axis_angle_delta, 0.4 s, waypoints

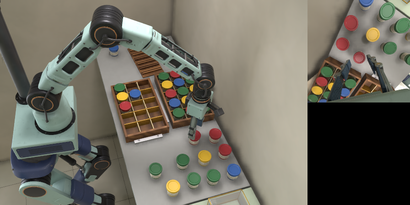R 552 -97 89, 0 1 -100, -63 -78 -1, 61. Base. Camera 255 -836 1130, 12 65 -75, 98 -18 0

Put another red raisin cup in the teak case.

position: -0.2 -0.2 -3.1; rotation: -0.32 -0.95 0.00 0.2
